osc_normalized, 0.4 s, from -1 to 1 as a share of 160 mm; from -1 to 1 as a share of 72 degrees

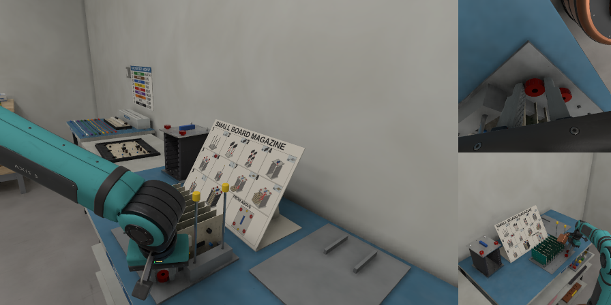R 376 -326 25, 24 29 -93, -77 63 0, 27. Base. Camera 120 -718 463, 72 61 -32, 66 -75 4

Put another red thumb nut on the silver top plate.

[-0.017, -0.016, 0.067, 0.000, 0.000, 0.000, 0.72, 0.000, 0.000, 0.000]
